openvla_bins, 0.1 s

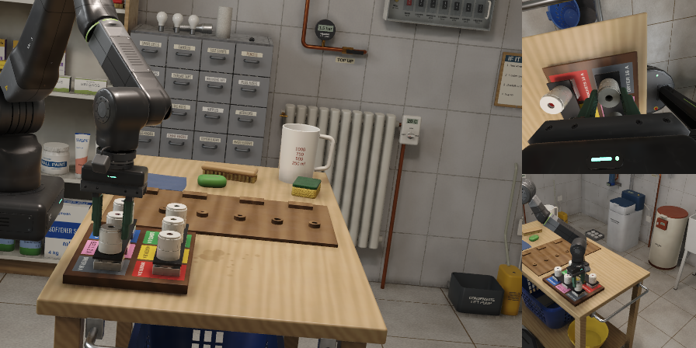R -271 102 1572, -11 96 24, -99 -11 3, 41. Base. Camera 1447, 10 -96 -24

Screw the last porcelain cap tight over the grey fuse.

128 127 128 124 166 138 71 128 128 128
